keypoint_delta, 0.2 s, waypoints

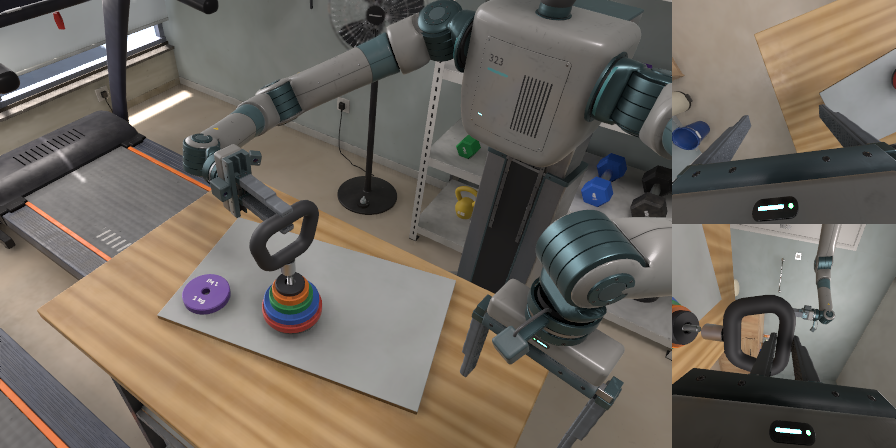R -85 565 634, 69 0 -72, 0 -100 0, 27. L 232 581 309, 0 100 0, -70 0 71, 128. Base. Camera 1698, 1 67 74, 100 -1 0

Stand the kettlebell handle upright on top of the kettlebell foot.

R502505499500471500500526500 L500500500 B500500500
